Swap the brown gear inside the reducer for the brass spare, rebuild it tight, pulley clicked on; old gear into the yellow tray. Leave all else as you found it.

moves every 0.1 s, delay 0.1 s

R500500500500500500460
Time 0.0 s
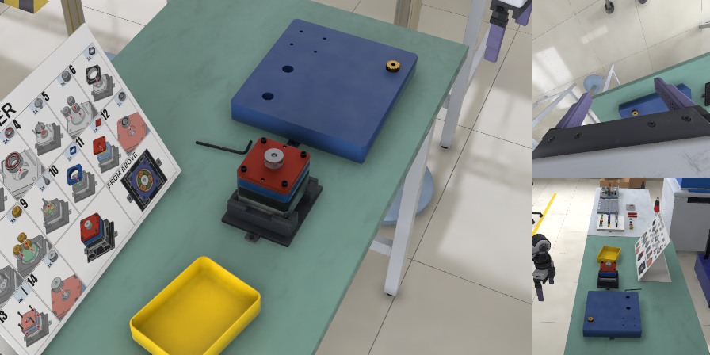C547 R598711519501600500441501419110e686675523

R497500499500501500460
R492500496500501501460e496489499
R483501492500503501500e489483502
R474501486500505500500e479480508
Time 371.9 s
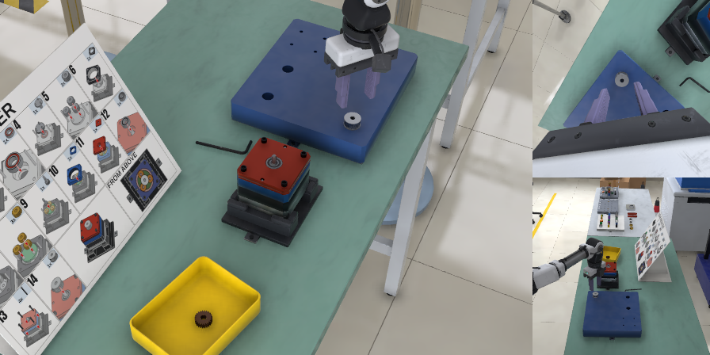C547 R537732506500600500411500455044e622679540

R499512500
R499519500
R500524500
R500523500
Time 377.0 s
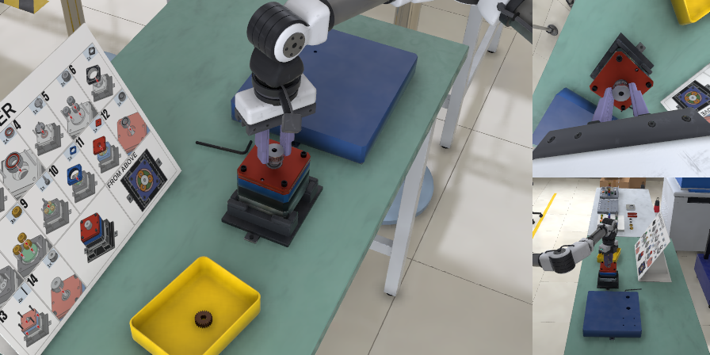C547 R503729469500600500411500454028e578676521

hold
hold
R500503500
R500506500e500499500
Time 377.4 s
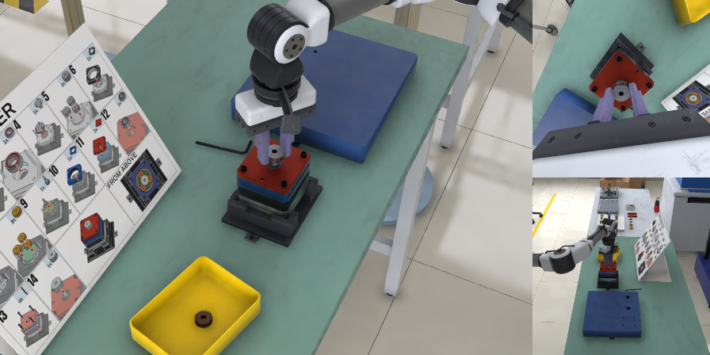C547 R503729470500600500411500454028e578676521

R500508500
R500507500
R500509500
R500511500
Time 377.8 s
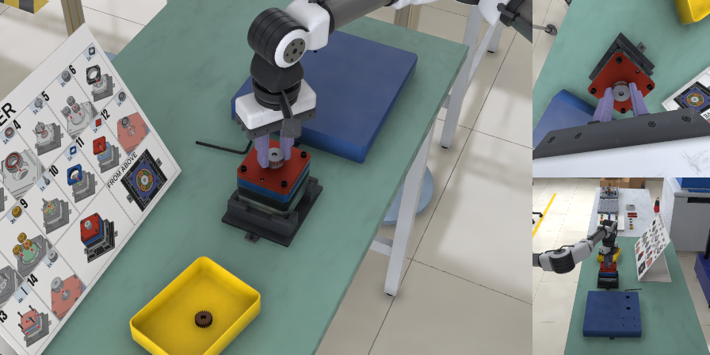C547 R503731469499600500411499454028e578676521

hold
hold
R500505501
R500501501
R500499500
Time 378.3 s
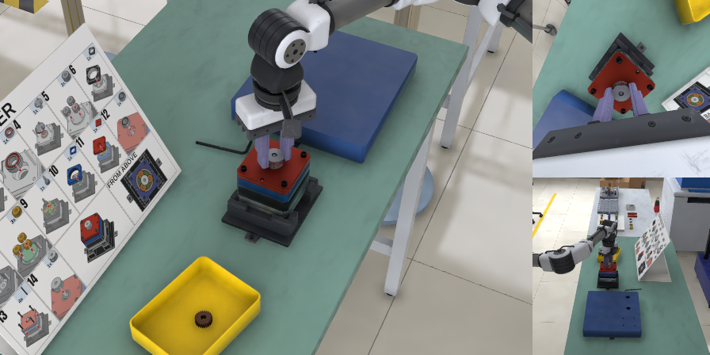C547 R503731469500600500411500454028e578676521

R500497500
R500496500
R500496500
hold
hold
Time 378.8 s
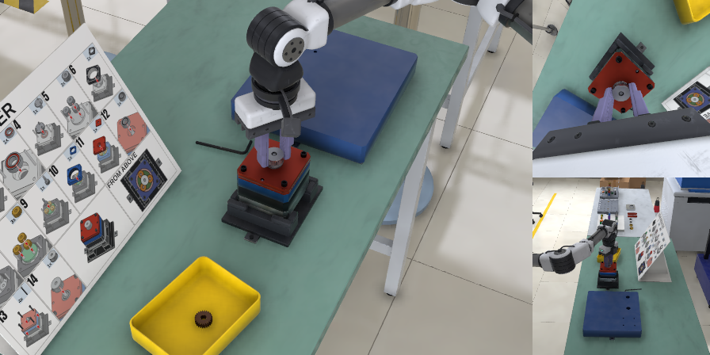C547 R503731469500600500411500454028e578676521

R500499500
R500500500500500500516
hold
R500501500
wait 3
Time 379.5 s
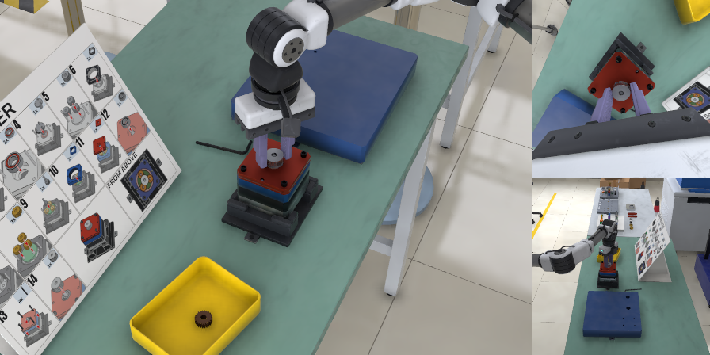C547 R503731469500600500411500454044e578676521

R500499500
R500496500
R500492500500500500516
R500484500
